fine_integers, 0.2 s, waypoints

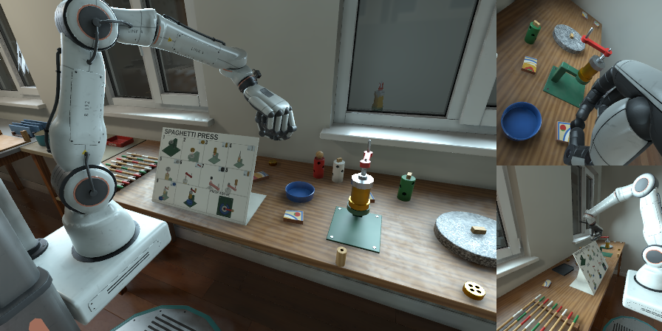R 538 -313 1049, -1 -3 -100, -16 -99 3, 4, tips 25 47 154, 26 82 156, 9 64 89, -15 61 80, -31 59 73. Base. Camera -248 -620 1397, 78 42 -46, 44 -89 -7
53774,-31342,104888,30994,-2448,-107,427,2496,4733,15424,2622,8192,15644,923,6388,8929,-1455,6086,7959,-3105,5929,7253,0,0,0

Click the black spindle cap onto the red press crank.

51992,-37282,106012,30706,-3644,-162,0,2785,6346,14718,2842,6710,14807,926,6390,8920,-1491,6138,7917,-3036,5919,7253,-4,-22,1
